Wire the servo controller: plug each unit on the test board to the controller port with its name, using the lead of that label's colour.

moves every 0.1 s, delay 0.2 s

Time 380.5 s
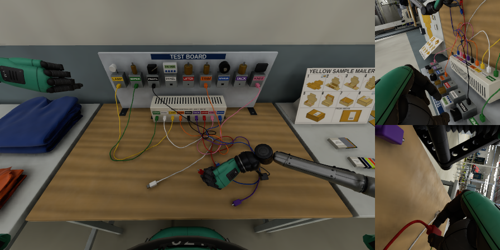C547 R517628306434560546447507416002t515535624i516559625m507545563r490543556l478541551e618564256 L411555345526550583406493534012t516472624i515435626m506457574r490460566l479461559e372530233 E500543

hold
hold
R489501494
R478503489
R476507490
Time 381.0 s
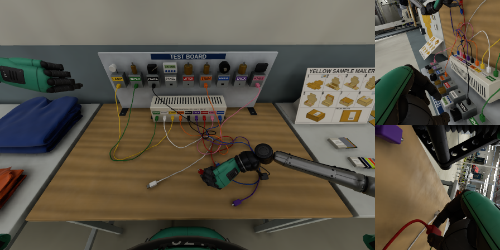C547 R517627306434560546447507416002t515535624i516559625m507545563r490543556l478541551e618563256 L411555345526550583406493534012t516472624i515435626m506457574r490460566l479461559e372530233 E500543

R480510494500500499500e491508510
R485514499
R490517503
R493516504
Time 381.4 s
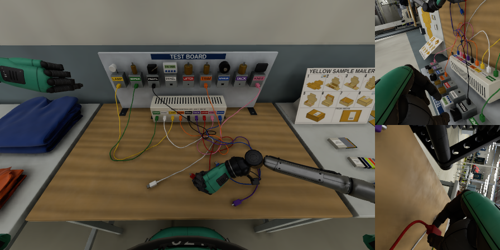C547 R508630302435560546447507416002t515535624i516559625m507545563r490543556l478541551e615567259 L411555345526550583406493534012t516472624i515435626m506457574r490460566l479461559e372530233 E500543

R494512504
R493508504
R494506504
R496504503
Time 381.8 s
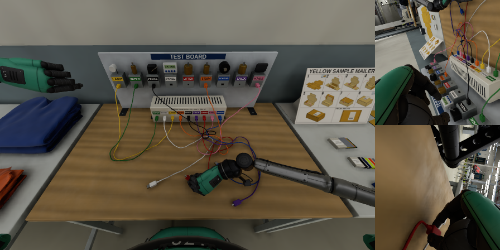C547 R505637304435560546447507416002t515535624i516559625m507545563r490543556l478541551e611572261 L411555345526550583406493534012t516472624i515435626m506457574r490460566l479461559e372530233 E500543

R498502501
R498497501
R498491502
R497484503
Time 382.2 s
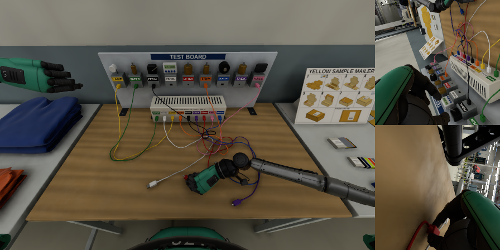C547 R503638305435560546447507415002t515535624i516559625m507545563r490543556l478541551e609573263 L410555345526550583406493534012t516472624i515435626m506457574r490460566l479461559e372530233 E500543

R497481502
R498480501
R498483501e503491504
R499490501
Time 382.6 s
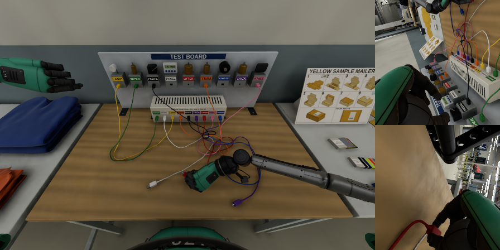C547 R502632306435560546447507416002t515535624i516559625m507545563r490543556l478541551e610571263 L411555345526550583406493534012t516472624i515435626m506457574r490460566l479461559e372530233 E500543

R499496501
hold
hold
R504509498t504530486i506471485
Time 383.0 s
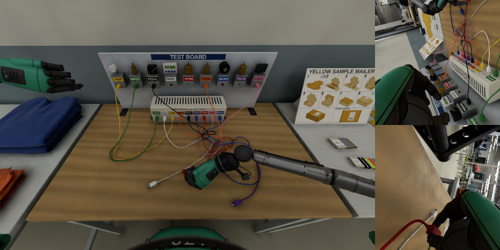C547 R501628306435560546447507416002t515535624i516559625m507545563r490543556l478541551e611569264 L411556345526550583406493534012t516472624i515435626m506457574r490460566l479461559e372530233 E500543

R507518496t504525490i505476489
R507521495t503521493i504480492
R506518496t502518494i503482494
R504513498501500500500t502516494i502485494
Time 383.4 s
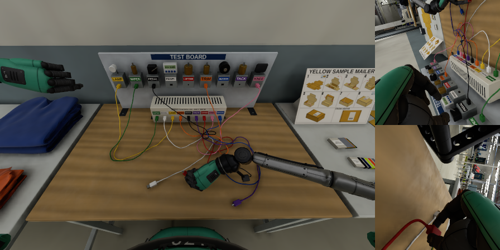C547 R503632305435560546447507416003t516535624i516559625m507545563r490543556l478541551e611570263 L411556345526550583406493534012t516472624i515435626m506457574r490460566l479461559e372530233 E500543

R502509499t502514495i501485494
R501508500t502512496i502486495
R500507500i502487496
Ri502488496
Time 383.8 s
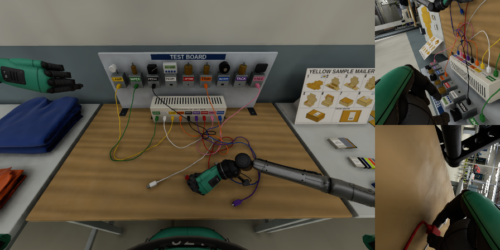C547 R504638304435560546447508415003t515534624i516560625m507545563r490543556l478541551e610573261 L411556345526550583406493534012t516472624i515435626m506457574r490460566l479461559e372530233 E500543

Rt503512496i502489496
Rt504512497
Ri502490497
hold
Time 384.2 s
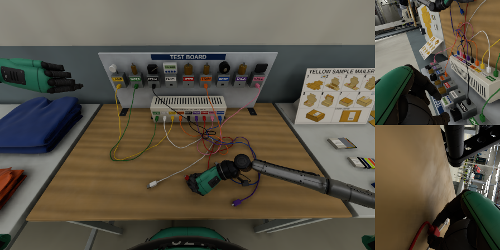C547 R504639305434559547447508416004t514534624i516560625m507545563r490543556l478541551e610573261 L411556345526550583406493534012t516472624i515435626m506457574r490460566l479461559e372530233 E500543

hold
R501501499t502506498i501495498
R500500500500500500500t500499500i500499500
R500500500t500499500i500501500
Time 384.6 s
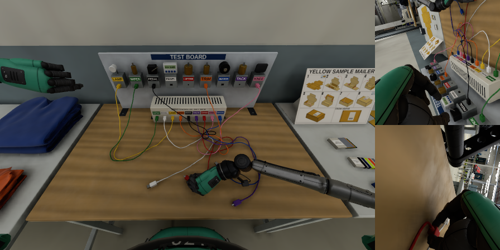C547 R504639305434559547447508416004t514533624i516560625m507545563r490543556l478541551e610573261 L411556345526550583406493534012t516472624i515435626m506457574r490460566l479461559e372530233 E500543

Rt500499500i500501500
Rt500498500i499502500
Rt500497500i499503500
Ri500502500
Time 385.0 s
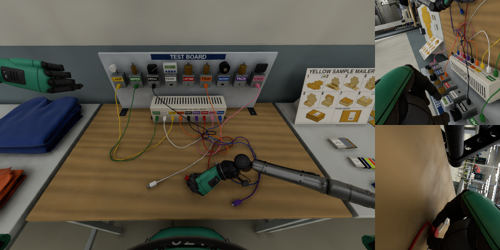C547 R504639305434559547447508416007t514531624i516561625m507545563r490543556l478541551e610573261 L411556345526550583406493534012t516472624i515435626m506457574r490460566l479461559e372530233 E500543

Rt501498500m500500502r500499502l500499503
Ri500501500m500499507r500498506
Rm499499505r500499504l501497504
Rm499499507r500499502l501499504
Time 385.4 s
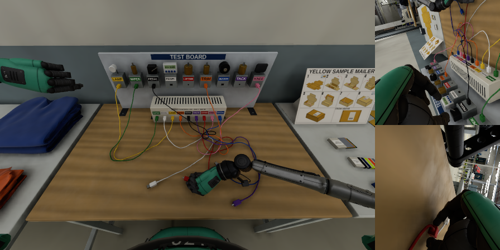C547 R504639305434559547447508416011t514529624i515564625m507545563r490543556l478541551e610573261 L411555345526550583406493534012t516472624i515435626m506457574r490460566l479461559e372530233 E500543

R500499500500498500500t500505500i500496500m499500506r500499506l501499505
R500499501500493501500t501508498i501493498r500499505
R500500502500489501500t500502500i500499500r500500504
R499500502500488501500t500504499i500496499
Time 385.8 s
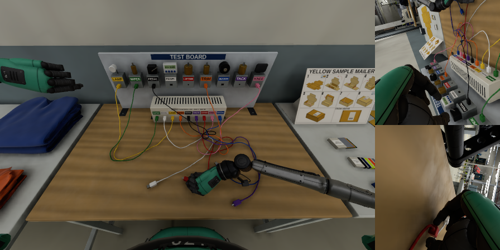C547 R504639305434559546448508415010t515529624i515564625m506543572r490541562l479539557e610573261 L411555345526550583406493534012t516472624i515435626m506457574r490460566l479461559e372530233 E500543

R499500502500490501500t502517494i503483494m500500498r500500498l500501498
Rt503530487i505471486m500500497r500500497
Rt504532485i506468484m500500497l501500497
Rm500500497r500500497l501500498
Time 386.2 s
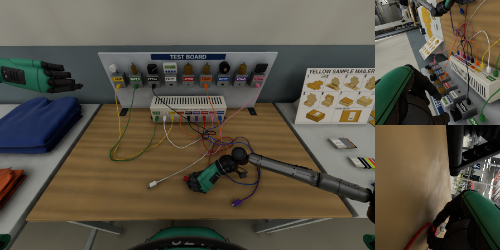C547 R504639305427558536461507408005t515533624i516561625m506544574r490541566l479539559e606575264 L411556345526550583406493534012t516472624i515435626m506457574r490460566l479461559e372530233 E500543

Rt505530486i505469484m500500497l501500498
Rt504527487i505472486m500500497r499500497l500500498
R500497500t504523490i504476489m500500497r499500497l500500498e502496503
R500491500t503520492i503479491m500500497l500500498
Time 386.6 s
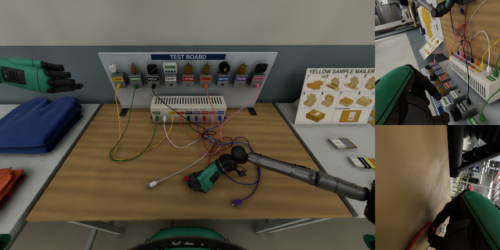C547 R503639305426558534463507407002t514535623i516560625m506544569r491540561l479539556e606575265 L411555345526550583406493534012t516472624i515435626m506457574r490460566l479461559e372530233 E500543

R500486500t503517494i502481493m500500497r500501497l500501498
R500482500t503516495i503483494m500500497l500501498
R500481500t503514495i503484494
R500481500t502513496i502486495m500501498r500501499l500501499
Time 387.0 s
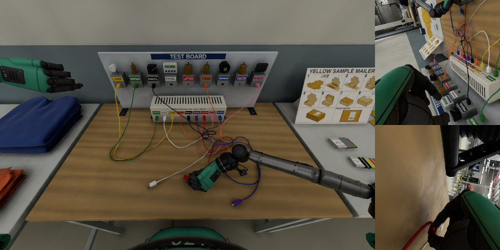C547 R503635305426558534463507408002t515535623i515560625m506544566r490540558l479540553e608573265 L411555345526550583406493534012t516472624i515435626m506457574r490460566l479461559e372530233 E500543

R500485500t502511497i502488496l500501499
Rt501513496i502487495r500501499
R500498500r500501499
hold
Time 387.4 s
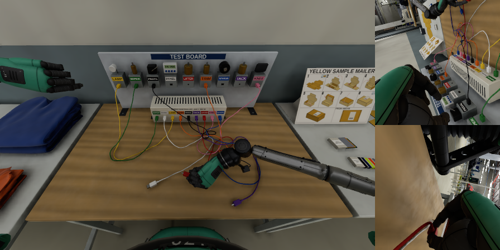C547 R503628305426558534463507407004t515534624i516560625m506545563r490542557l478541551e609570265 L411555345526550583406493534012t516472624i515435626m506457574r490460566l479461559e372530233 E500543

Rt502515495i503485495
R500495504500502500500t503523491i504477490
R499484514500507500500t504531485i506470484
R499474524500513501500t504531485i503469483
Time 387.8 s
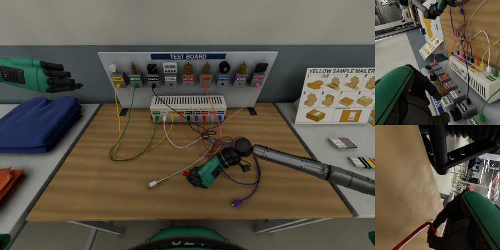C547 R503627305426558534463507407003t515534624i516560625m506545563r490542556l478541551e610570265 L411555345526550583406493534012t516472624i515435626m506457574r490460566l479461559e372530233 E500543

R499467531500516501500t507531485i502467482e506486504
R498464535500518501500t509531485e504484508
R497465539499519501500i505468483
R498469543499519501500
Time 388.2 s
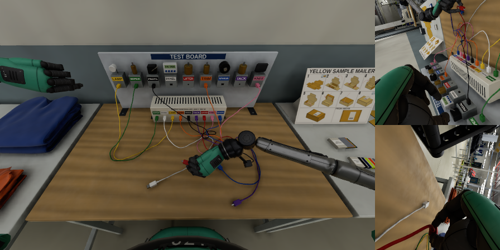C547 R503617315432558546448506415002t512536623i517559625m506545563r490542556l478541551e611566266 L411555345526550583406493534012t516472624i515435626m506457574r490460566l479461559e372530233 E500543

R497472545499519501500
R497474547500519501500
R497475547500519501500e490486520
R497475548499520500500
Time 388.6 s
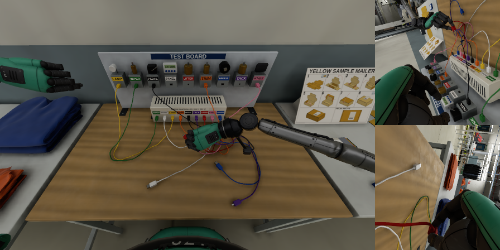C547 R503603333447558562426504433002t514535623i517560625m506545563r490542556l478541551e610561272 L411555345526550583406493534012t516472624i515435626m506457574r490460566l479461559e372530233 E500543

R497475548499520500500
R497475548499519501500
R497475548499519501500
R497475548499520500500
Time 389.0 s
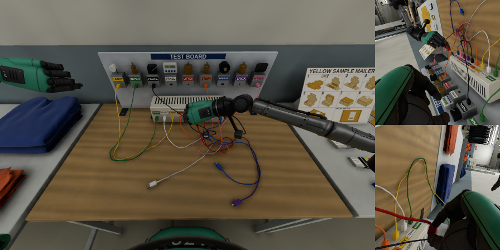C547 R502592355466558574410503457002t515535623i516560625m506545563r490542556l478541551e605555281 L411555345526550583406493534012t516472624i515435626m506457574r490460566l479461559e372530233 E500543

R497475548499520500500
R498482547500518500500
R499494544500514500500
R501509539500509500500
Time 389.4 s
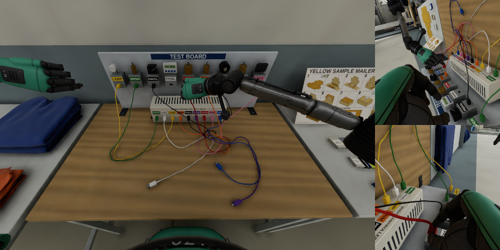C547 R501583373484560579402501480002t515535623i516560625m506545563r490542556l478541551e595550290 L411555345526550583406493534012t516472624i515435626m506457574r490460566l479461559e372530233 E500543

R502520532
R503524524
R502521519
R501515513
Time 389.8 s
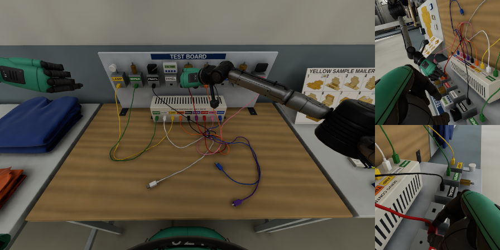C547 R501583393498560580400500498002t515535623i516560625m506545563r490542556l478541551e584551296 L411555345526550583406493534012t516472624i515435626m506457574r490460566l479461559e372530233 E500543

R500507506e494499502
hold
Rt507532484i506468483
hold
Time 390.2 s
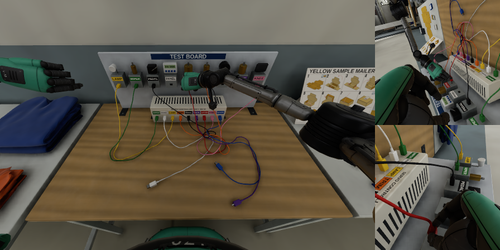C547 R502590399498560580400500498002t515535623i516560625m506545563r490542556l478541551e578553297 L411555345526550583406493534012t516472624i515435626m506457574r490460566l479461559e372530233 E500543

hold
hold
hold
R500499500501498498500t502532485
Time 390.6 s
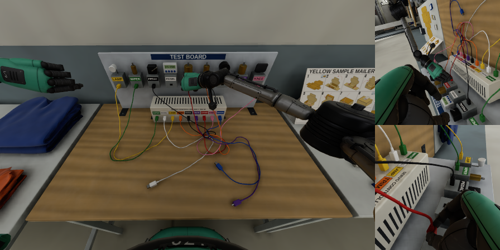C547 R502590399498560580400500498002t519535623i516560625m506545563r490542556l478541551e578553297 L411555345526550583406493534012t516472624i515435626m506457574r490460566l479461559e372530233 E500543

R499499501501497495500
R499499502502496494500t501531485
R498499501503495493500
R499499501503495493500
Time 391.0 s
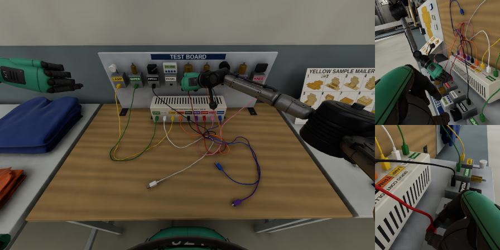C547 R502590399498559581400504495002t520536623i516560625m506545563r490542556l478541551e578552298 L411555345526550583406493534012t516472624i515435626m506457574r490460566l479461559e372530233 E500543

R500499501502497495500t500531485
hold
hold
R500499501500499499500
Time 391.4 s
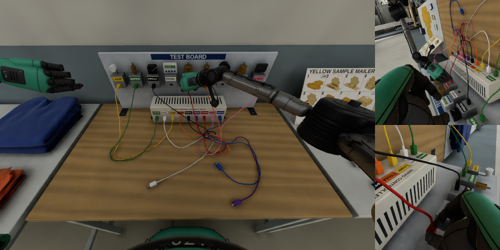C547 R501589400499556583401513490002t519536623i516560625m506545563r490542556l478541551e576551298 L411555345526550583406493534012t516472624i515435626m506457574r490460566l479461559e372530233 E500543

R500499502499498498500t500531485
R500499504
R500499504500499499500
R501500505500499499500
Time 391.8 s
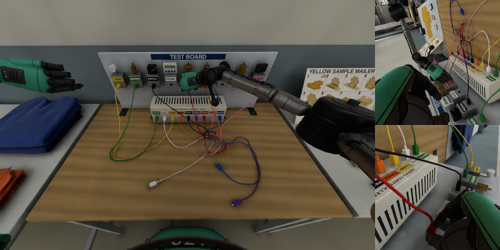C547 R501589400499556583402515488002t519536623i516560625m506545563r490542556l478541551e575551299 L411555345526550583406493534012t516472624i515435626m506457574r490460566l479461559e372530233 E500543

R501500505500499499500t499531485i507467482
R501498505500499498500
R501497505
R501501505
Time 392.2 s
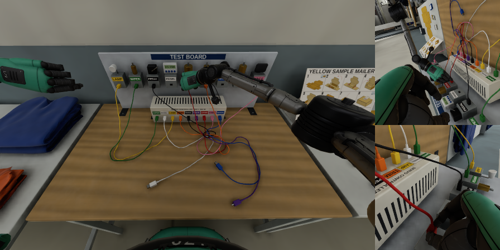C547 R501589402498557582402516486002t518536623i516560625m506545563r490542556l478541551e573551300 L411555345526550583406493534012t516472624i515435626m506457574r490460566l479461559e372530233 E500543

R501504505501500499500
R501502505
R500498504
R500498504500500500500t498531485
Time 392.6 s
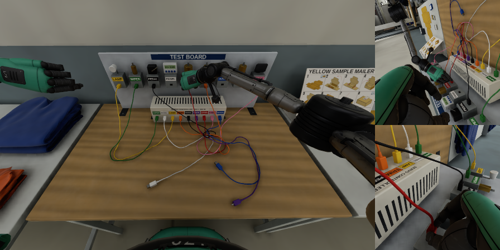C547 R502589403499557582403518486002t518536623i516560625m506545563r490542556l478541551e572551300 L411555345526550583406493534012t516472624i515435626m506457574r490460566l479461559e372530233 E500543

R501501505
R501502504
hold
Rt497531485i507466481
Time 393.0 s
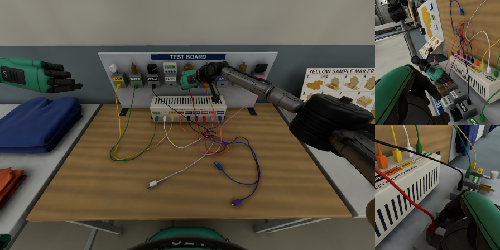C547 R502589403499557582403519485002t518536623i516560625m506545563r490542556l478541551e572550300 L411555345526550583406493534012t516472624i515435626m506457574r490460566l479461559e372530233 E500543

hold
R500502505
R500504506500501501500
R501506508
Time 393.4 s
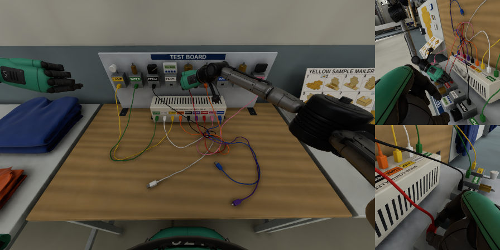C547 R502589403499557582403519485002t518536623i516560625m506545563r490542556l478541551e572551300 L410555345526550583406493534012t516472624i515435626m506457574r490460566l479461559e372530233 E500543

R501502509
R501498510501500499500
R501500511t496530485
R502505510t502532484i506468483
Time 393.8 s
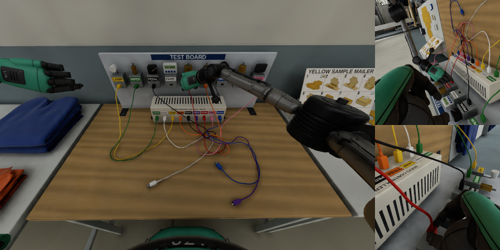C547 R502590404499557582403518486002t518536623i516560625m506545563r490542556l478541551e571551301 L410555345526549583406493534012t516472624i515435626m506457574r490460566l479461559e372530234 E500543

R502503510
R502499508
R502500507500500499500
R502502506t500530485
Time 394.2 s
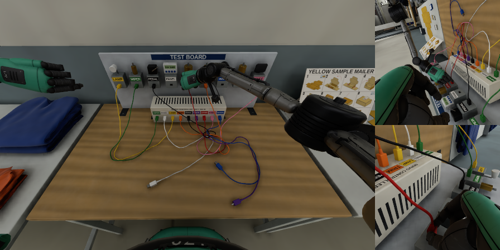C547 R502590405499557582403519486001t518536623i516560625m506545563r490542556l478541551e570551301 L411555345526549583406493534012t516472624i515435626m506457574r490460566l479461559e372530234 E500543

R502502506501500500500
hold
hold
R501501503500500500500t499523490i504474488
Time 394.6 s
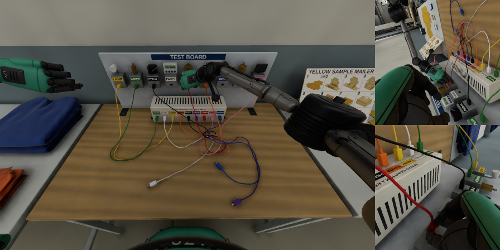C547 R502589405499557582403519485001t520537623i516561625m506545563r490542556l478541551e569551301 L411555345526549583406493534012t516472624i515435626m506457574r490460566l479461559e372530233 E500543

R500500501t499508497i501491497
R500500501t500499500i499500500
R500500501t500499500i499501500
Rt500499500i500501500
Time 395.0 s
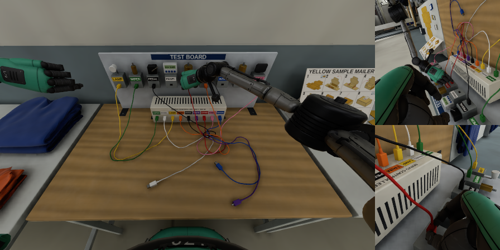C547 R501589404499557582403519485002t520536623i517561625m506545563r490542556l478541551e570551300 L411555345526550583406493534012t516472624i515435626m506457574r490460566l479461559e372530233 E500543

R500499500t500498500i500502500
R500493494t499498500i500502500
R500486487t499498500
R500484481t499497500m500500502r500499501l500499501e522489496
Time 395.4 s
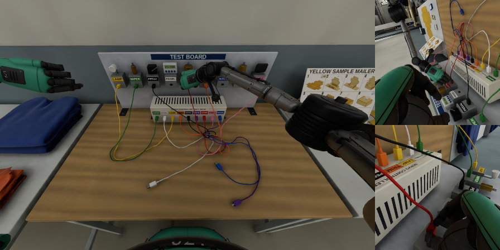C547 R501589404499557582403519485006t520534623i516563625m506545563r490542556l478541551e570551300 L411555345526550583406493534012t516472624i515435626m506457574r490460566l479461559e372530233 E500543

R501485476499501501500t498497501m500499505r500497503l501498503
R500487468499504503500t497497501m500498507r500498506l501498505
R499490460499506504500t497498501i499500500m500500503
R499491454498507505500m500498504r500500503
